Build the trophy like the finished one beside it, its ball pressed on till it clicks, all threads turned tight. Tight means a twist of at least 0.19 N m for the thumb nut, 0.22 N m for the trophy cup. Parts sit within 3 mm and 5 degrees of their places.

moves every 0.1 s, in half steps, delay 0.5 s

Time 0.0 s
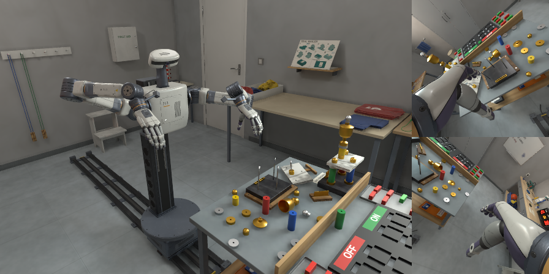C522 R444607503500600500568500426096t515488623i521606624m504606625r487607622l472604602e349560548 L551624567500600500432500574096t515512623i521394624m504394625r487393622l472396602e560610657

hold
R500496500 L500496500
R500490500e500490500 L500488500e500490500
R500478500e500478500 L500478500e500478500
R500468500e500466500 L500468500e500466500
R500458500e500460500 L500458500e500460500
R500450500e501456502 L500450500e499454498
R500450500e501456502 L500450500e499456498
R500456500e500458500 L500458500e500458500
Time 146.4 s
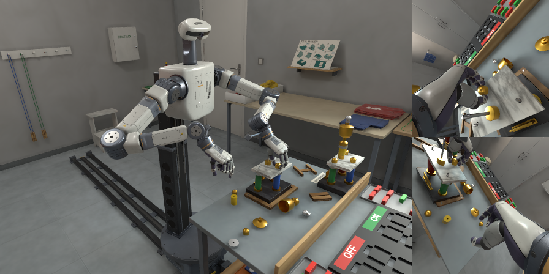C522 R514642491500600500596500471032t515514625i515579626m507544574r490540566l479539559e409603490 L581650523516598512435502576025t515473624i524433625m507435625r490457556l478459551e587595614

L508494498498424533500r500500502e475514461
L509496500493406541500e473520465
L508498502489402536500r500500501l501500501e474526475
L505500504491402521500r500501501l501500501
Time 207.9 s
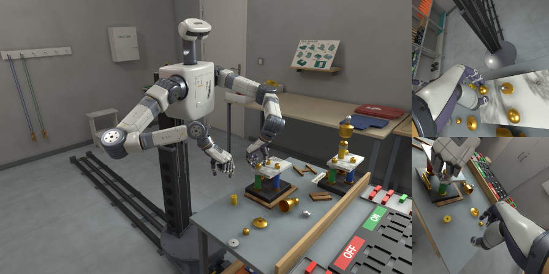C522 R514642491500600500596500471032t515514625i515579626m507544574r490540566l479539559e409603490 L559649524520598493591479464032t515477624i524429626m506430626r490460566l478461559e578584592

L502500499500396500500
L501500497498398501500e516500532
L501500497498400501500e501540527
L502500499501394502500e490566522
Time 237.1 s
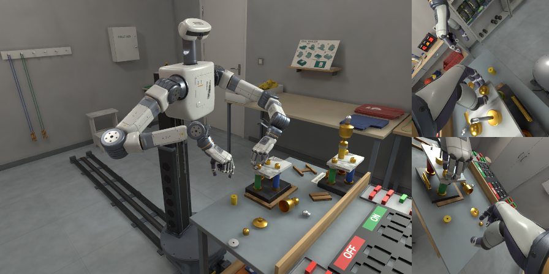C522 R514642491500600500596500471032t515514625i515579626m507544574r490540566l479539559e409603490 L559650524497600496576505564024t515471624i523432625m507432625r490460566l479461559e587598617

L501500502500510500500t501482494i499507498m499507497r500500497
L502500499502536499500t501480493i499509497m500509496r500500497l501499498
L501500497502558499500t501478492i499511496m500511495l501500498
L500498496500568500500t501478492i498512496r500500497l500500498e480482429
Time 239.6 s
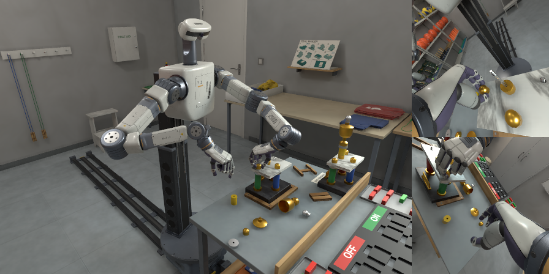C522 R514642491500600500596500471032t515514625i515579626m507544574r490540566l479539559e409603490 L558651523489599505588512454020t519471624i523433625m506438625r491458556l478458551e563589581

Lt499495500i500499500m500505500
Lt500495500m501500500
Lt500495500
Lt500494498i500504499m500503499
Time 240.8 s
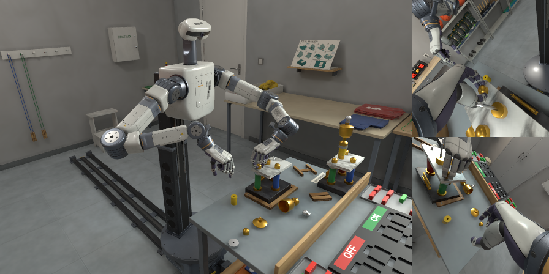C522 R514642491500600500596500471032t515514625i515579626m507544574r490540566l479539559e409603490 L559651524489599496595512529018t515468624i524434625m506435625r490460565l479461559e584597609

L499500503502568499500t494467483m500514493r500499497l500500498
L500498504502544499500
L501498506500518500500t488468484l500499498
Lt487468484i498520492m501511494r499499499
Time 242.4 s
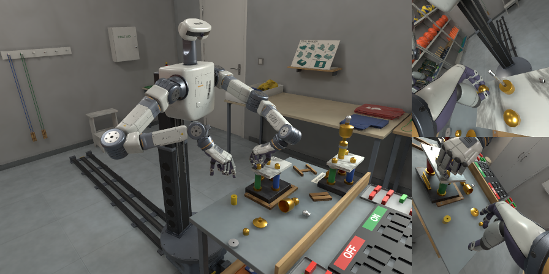C522 R514642491500600500596500471070t515497625i519598626m506565616r490540566l479539559e409603490 L559651523490599505588511455013t524466623i523435625m505439624r490458556l478458551e564589581

hold
Li499519493r500499500
hold
hold
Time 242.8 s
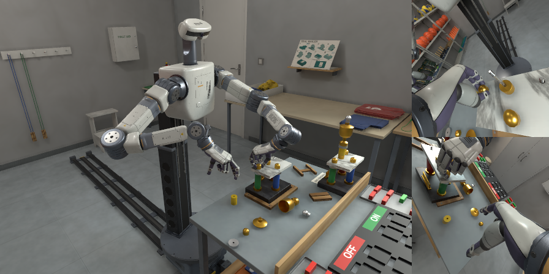C522 R514642491500600500596500471096t515488623i523603625m506605625r490540566l479539559e409603490 L559651523490599505588511455013t524466623i523435625m506439624r490458556l478458551e564589581

L500498504
Lt486468483i496517493m500514493
hold
Lt488469484i496515495m500518492
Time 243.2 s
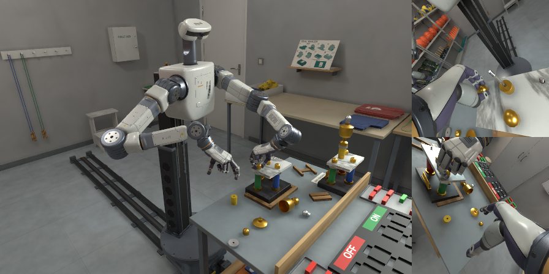C522 R514642491500600500596500471096t515487623i524605624m506606625r490540566l479539559e409603490 L559651523490599505588511455013t524466623i524435625m506439624r490457556l478458551e564589581

hold
hold
hold
hold
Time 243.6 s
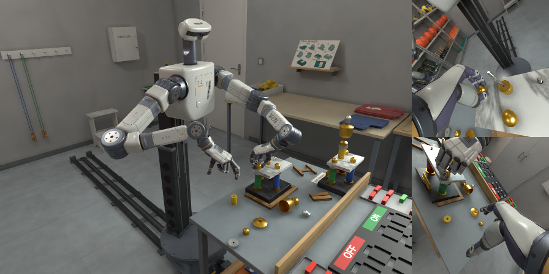C522 R514642491500600500596500471096t515487623i524605624m506606625r490540566l479539559e409603490 L559651524490599505588511455013t520465623i525437625m505437625r490457556l478458551e564589582

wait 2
R508500486 Lt494484494i498508498m501510496
R517506469t500511501i500494501m500493500 Lt499500500i500501500m500501500
R530528451t500517501i500488501m500487500 Lt500502500i500498500m500498500
R538552437500502500500t500516501i500488500m500487500 L497494499t499503500i500496500m500496500
R544570429t500513500i500493499m500488500 L498474501t497510500i500491500m500491500r500501502l500501501
R547578425t500513500i500492499m500488500 L501446502500498500500t495511500i499490500m501491499r500500504l501502505e532472516
R548582427497500499500t500513500i500488500m500488500 L506416510502490499500t494510500i499496500m501496499r500501504l500501504e555452531
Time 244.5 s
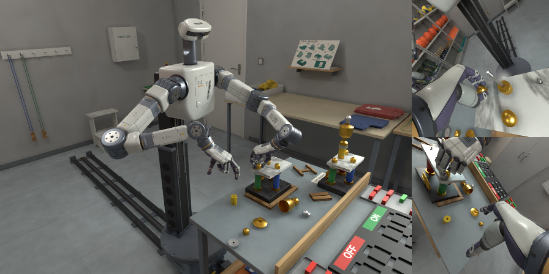C522 R515642490500600500596500471096t515487623i524605624m506606625r490540566l479539559e409603489 L560651524490599505588511455013t520465623i525437625m505436625r490457556l478458551e564589582

R544580431t500512500i500488500m500488500 L508400523502482499500t496504501m501500500r500503504l501502504e570450554
R539576439t500509500i500488500m500488500 L517398546500464500500t498500500r500502504l500501504e590472589
R531570450t500502500i500490500m500495500 L525406564500448500500t500498500r500502504l501501504e596482620
R522556467t500501500i500495500m500495500 L531430579502434499500r500500502
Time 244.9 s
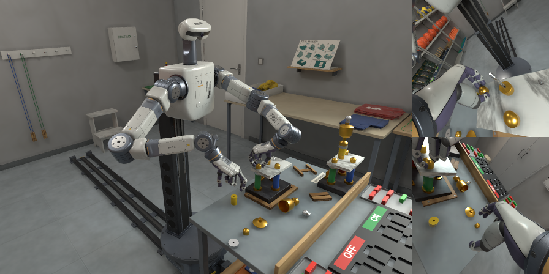C522 R522651478499600501595501470072t515505624i523592625m506592625r490540566l479539559e417609488 L559649524489599505588512454024t520471624i525432625m505432626r490457556l478459551e565589582

R513542483t500498500i500499500m501500500 L533456587501428497500r500500502
R505522493t500504500i500499500m500497500 L534478591501424497500r500500502l500500501
Rt500502500i500498500 L531492591500424500500r500500502e539502669
Rt500504500i500497500 L531502591500424500500e520498664
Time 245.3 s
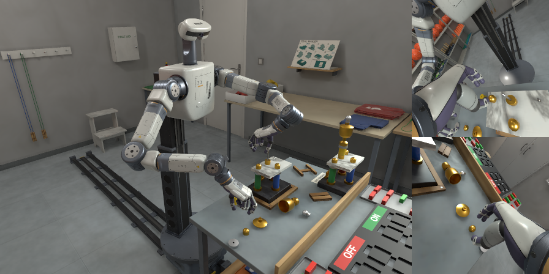C522 R532669463499600500595501470043t515520624i523579625m506577625r490540566l479539559e429618489 L561629528490599504594511467036t515480624i524428625m506428625r490460562l479461556e580580594

Rt500501500 L533506590502424499500e503494662
L532510588502424499500e487492655
L532514588502426499500e474486648
L532518588503426498500e463482641
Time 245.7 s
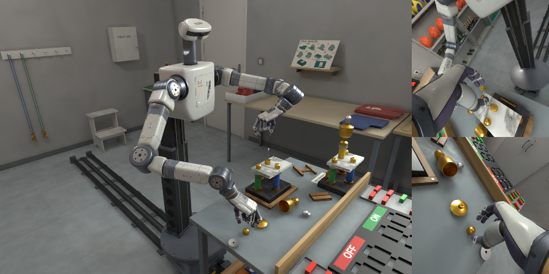C522 R535678458500600500595500470038t515520624i523574625m506573625r490540566l479539559e434622490 L567619543492600500599508510035t515478624i524428625m506428626r490460565l479461559e596579627

L533520587503426498500e453478631
L534524589504424500500
L533528587503424501500
R500502500 L533532587503426501500
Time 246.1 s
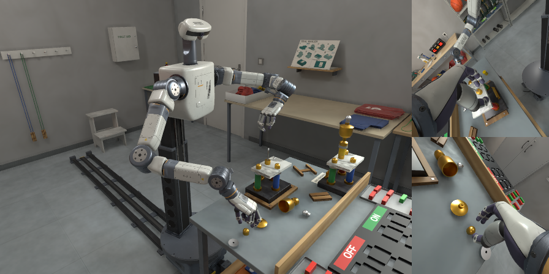C522 R535678458500600500595500470033t515523624i523571625m506571625r490540566l479539559e434622490 L573619562494600496579507561035t515478624i524428625m506428626r490460566l479461560e597578661

L533534587504426500500
L533536585504424500500
L532538583504424500500
L530540577503432501500
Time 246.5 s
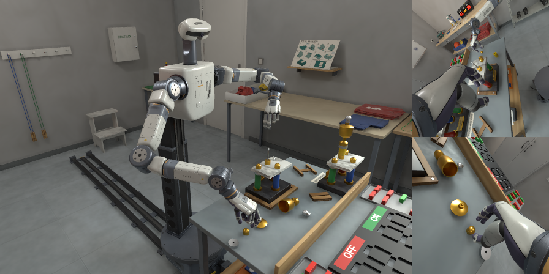C522 R535678458500600500595500470033t515523624i523571625m506571625r490540566l479539559e434622490 L581623581498600495535505594035t515478624i524428625m506428626r490460566l479461560e587574689

L529540566503442501500
L521538545503460501500
L513534527502476499500
L507520512502488499500
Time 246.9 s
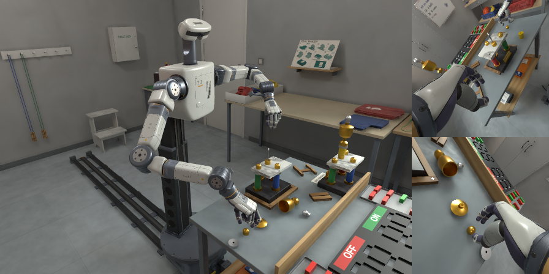C522 R535678458500600500595500470033t515523624i523571625m506571625r490540566l479539559e434622490 L588631602500600497473502596035t515478624i524428625m506428626r490460566l479461560e573571708

L502508503
hold
hold
R500520500
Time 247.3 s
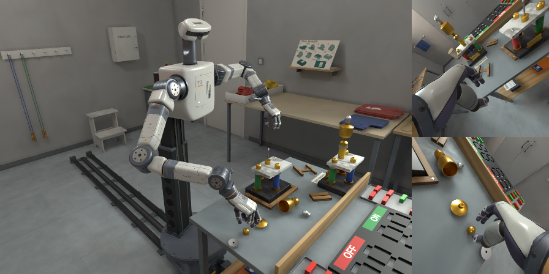C522 R535678458500600500595500470033t515523624i523571625m506571625r490540566l479539559e434622490 L593638615500600499438501579035t515478624i524428625m506428626r490460566l479461560e565568714

R500540500
R499548498
R501540497t500504500i500495500m500495500
R502526499
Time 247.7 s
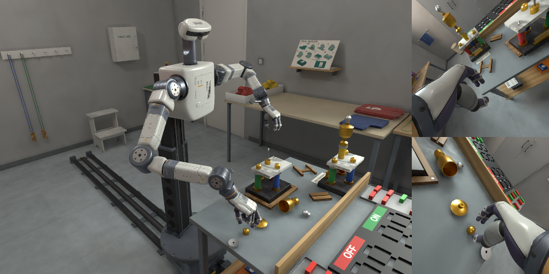C522 R535678458500600500595500470033t515523624i523571625m506571625r490540566l479539559e434622490 L594642618500600500432500574035t515478624i524428625m506428626r490460566l479461560e565568714

R500512500t500504500i500495500m500495500
R500504500t500504500i500494500m500495500
Rt500504500i500495500m500495500
Rt500504500i500494500m500495500
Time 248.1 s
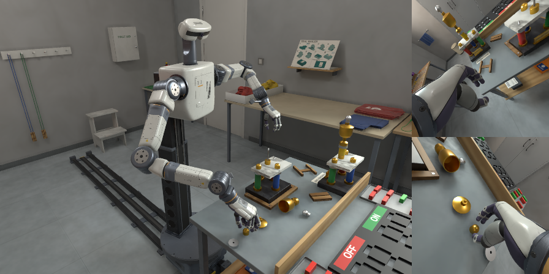C522 R535684458500600500595500470033t515523624i523571625m506571625r490540566l479539559e436624492 L594642618500600500432500574035t515478624i524428625m506428626r490460566l479461560e565568714

Rt500499500i500500499m500495500
Rt500505499i500497499m500499499
Rt501511497i499495498m500498498r500500498l500500498
R500498500t501511497i499495499r500500497
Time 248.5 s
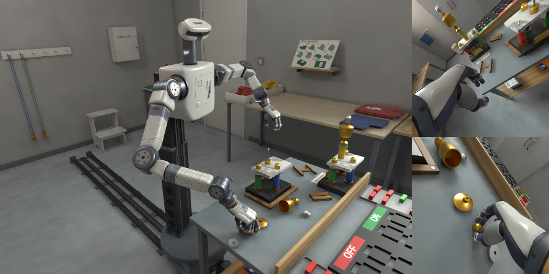C522 R535688458500600500595500470023t515527624i524565626m506565625r490540566l479539559e437625493 L594642618500600500433500574035t515478624i524428625m506428626r490460566l479461560e565568714

R502478503m500497499l501500497
R506454510500496500500t501510497i499494498m500496498r500500497
R513430527500488500500i499493498m500495498r500500497l501501497
R523416544502482499500
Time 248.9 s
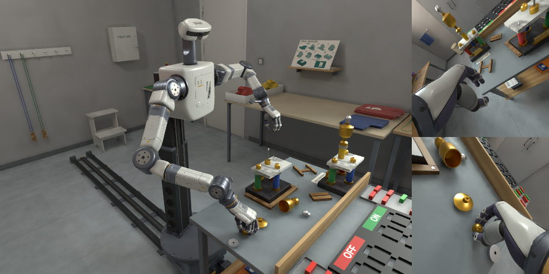C522 R535688458500600500595500470020t515527625i524562625m506562625r490540566l479539559e437625493 L594642618500600500433500574035t515478624i524428625m506428626r490460566l479461560e565568714

R536414563502474499500r500500497l500500498
R544418576500468500500t501512497i499493498m500495498l500500498
R550424587500462500500r500501497l500500498 L500500500
R552430590500462500500t502514497i498492498m500494498l500501498
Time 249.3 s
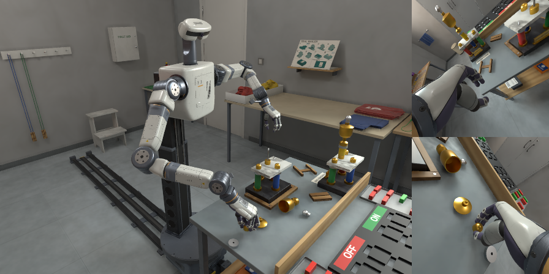C522 R536684459500600500596500471018t515530624i524563626m506563625r490540563l479539557e436624492 L594642618500600500433500574035t515478624i524428625m506428626r490460566l479461560e565568714

R553434592500460500500
R551434593503460501500r499501499l500501499
R551434593503460501500t502513496l500501499
R553436592500462500500
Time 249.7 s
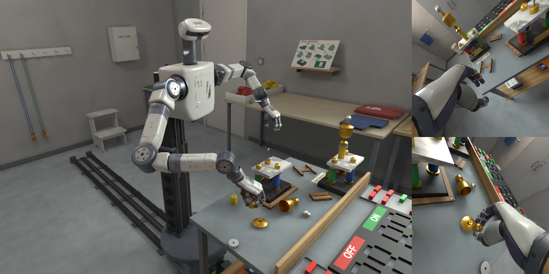C522 R544664474500600499600500492018t515529624i524562625m506562625r491540559l479540553e438620488 L594642618500600500433500574035t515478624i524428625m506428626r490460566l479461560e565568714

R553436592500462500500r500501499l500501499
R553434592502460499500
R550436591502462499500
R551436593500462500500
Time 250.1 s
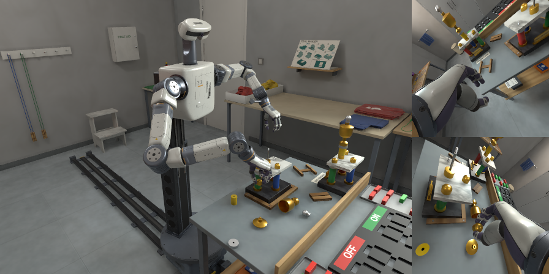C522 R553651491500600500598500517017t515530624i524562626m506562625r490541557l479541552e450619486 L594642618500600500433500574035t515478624i524428625m506428626r490460566l479461560e565568714

R554442594500460500500
R556454597500458500500
R553492596501460502500
R548532588500464500500
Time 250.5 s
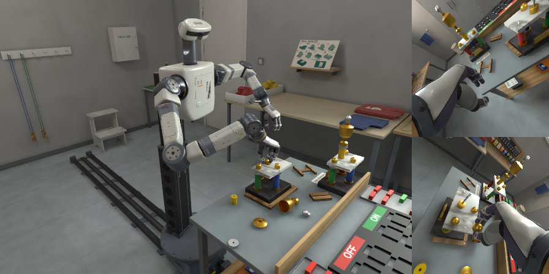C522 R564638511500600500589500545017t515530624i524562626m506562625r490542556l478542551e468618486 L594642618500600500433500574035t515478624i524428625m506428626r490460566l479461560e565568714

R533568557502476499500
R518584531502486499500
R505574509
R501550502
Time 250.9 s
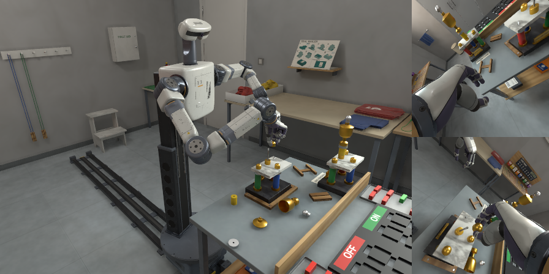C522 R575626531500600499572500569017t515530624i524562626m506562625r490542556l478542551e490614491 L594642618500600500433500574035t515478624i524428625m506428626r490460566l479461560e565568714

R500526500
R500510500
hold
hold
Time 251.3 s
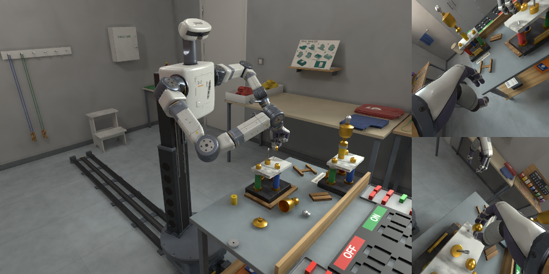C522 R583639545499600500557500582017t515530624i524562626m506562625r490542556l478542551e499616500 L594642618500600500433500574035t515478624i524428625m506428626r490460566l479461560e565568714

hold
hold
R497504499505500497500
R495510496510500494500
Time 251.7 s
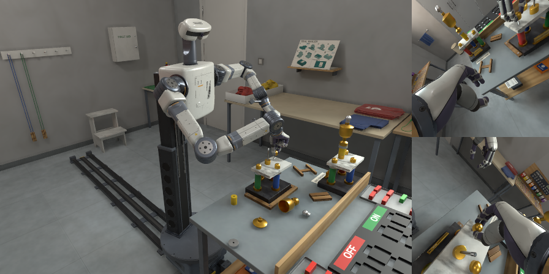C522 R583644545500600500557500582017t515530624i524562626m506562625r490542556l478542551e497619501 L594642618500600500433500574035t515478624i524428625m506428626r490460566l479461560e565568714

R495516496509500495500
R499520498
R500520500
R501518502500506500500
R500512500500532500500
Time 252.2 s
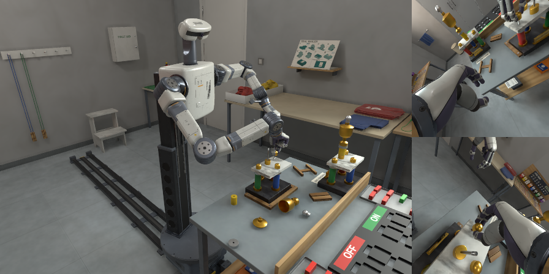C522 R583645545501600502557497582017t515530624i524562626m506562625r490542556l478542551e496620501 L594642618500600500433500574035t515478624i524428625m506428626r490460566l479461560e565568714

R497504499500562500500e463532512
R497502499499578498500
R498502501499582498500
R498502501500582500500
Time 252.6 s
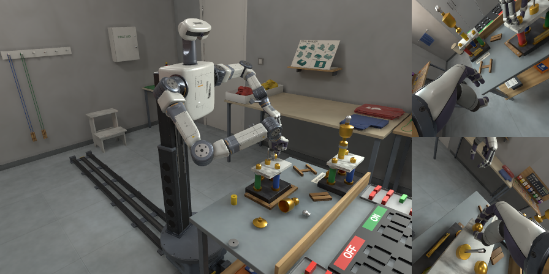C522 R582649545503600505557494582017t515530624i524562626m506562625r490542556l478542551e493622501 L594642618500600500433500574035t515478624i524428625m506428626r490460566l479461560e565568714

R500502500500582500500
R500502500500584500500e506532554
R498500501498582501500e519518545
R500500500498582501500
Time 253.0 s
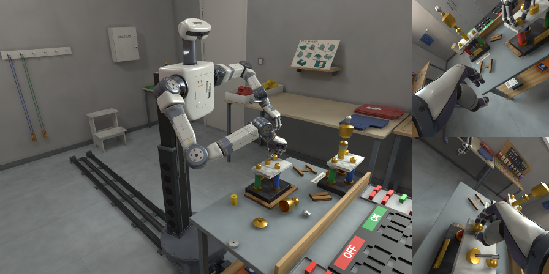C522 R582650545505600503587494549017t515530624i524563626m506563625r490542556l478542551e487628504 L594642618500600500433500574035t515478624i524428625m506428626r490460566l479461560e565568714

R501502502500580500500
R501500502500580500500e536510571
R500500500498576501500t501509498i499493498m500495498r500501500
R500500500498548501500t500503499i500497499m500498499
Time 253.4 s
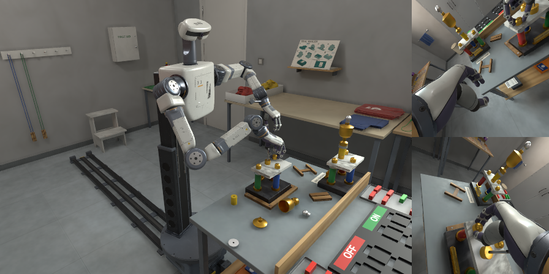C522 R582650545506600501600494499017t515530624i524563626m506563625r490542556l478542551e485635513 L594642618500600500433500574035t515478624i524428625m506428626r490460566l479461560e565569714

R500500500500518500500t500499500i500501500m500501500r500499500
Rt501497500i500504500m500503500r500499500
Rt501495500i499506500m500505500
Rt501493500i499509499m500507500r500499504l500498504
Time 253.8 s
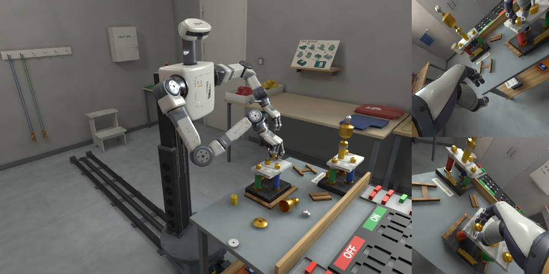C522 R582650545505600497577494437017t515530624i524563626m506563625r490542556l478542551e491638526 L594642618500600500433500574035t515478624i524428625m506428626r490460566l479461560e565569714

Rt500496500i500506499m500505500l500499503
Ri500502500r500499507l501498506
R500500500i500499500l500499503
R500500500499494503500r500500504l500500503
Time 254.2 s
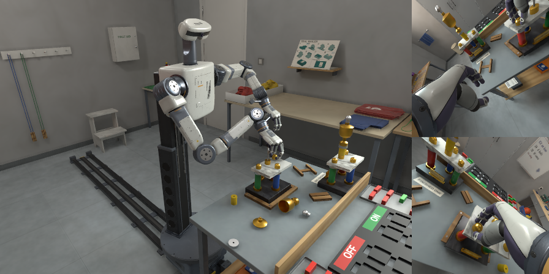C522 R582650545505600496567494426022t515528624i524565626m506565625r490542556l478542551e495638532 L594642618500600500433500574035t515478624i524428625m506428626r490460566l479461560e565569714

R503498501503460517500l500500502
R507494500504424535500r500500502e520470447
R510494501500406541500e536442415
R509498504496404537500l500500501e544416392
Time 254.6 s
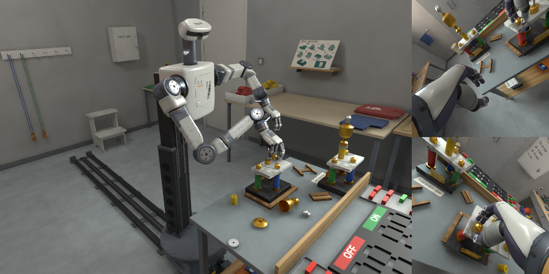C522 R582650545505600496567494426033t515523624i524572625m506570625r490541562l479540555e495638532 L594642618500600500433500574035t515478624i524428625m506428626r490460566l479461560e565569714

R503500501494402526500r500500501e526420396
R497500499499402510500
R495498503501400502500l501499501
R493498504502400499500
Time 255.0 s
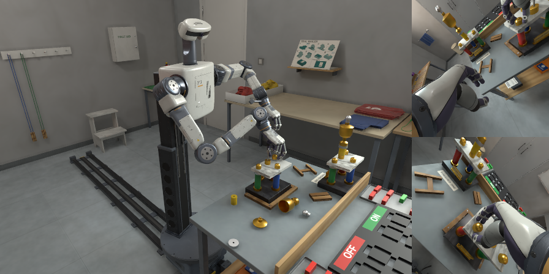C522 R582649545490599496589507455032t515523624i524570625m506570625r490541565l478540558e497635527 L594642618500600500433500574035t515478624i524428625m506428626r490460566l479461560e565568714

R496500500503402501500
R497502499503400501500
R497500499503400501500
R496500500500400500500
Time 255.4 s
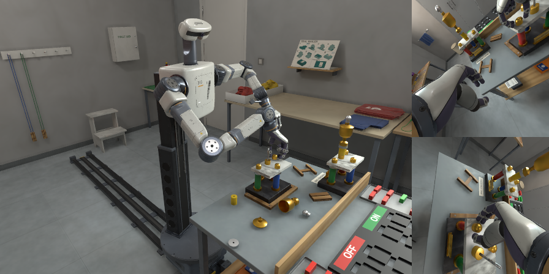C522 R583649545483597480595521524032t515523624i524570625m506570625r490540566l478540559e502621508 L594642618500600500433500574035t515478624i524428625m506428626r490460566l479461560e565568714

R496500500500402500500
R497500499502400499500
R498500497503400501500
R499500494501402502500
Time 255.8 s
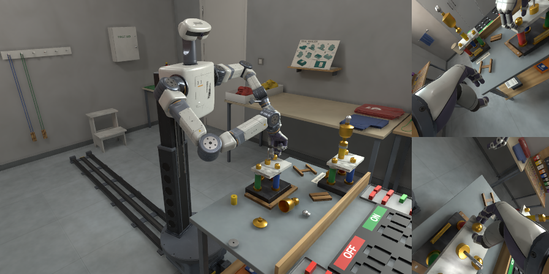C522 R582649545500597475554521581032t515523624i524570625m506570625r490540566l479539560e501615501 L594642618500600500433500574035t515478624i524428625m506428626r490460566l479461560e565568714

R498500497500400500500
R499500498500400500500e546452520
R501500497500402500500e548438516
R501498495500402500500t500504500i500495500m500495500e545436518
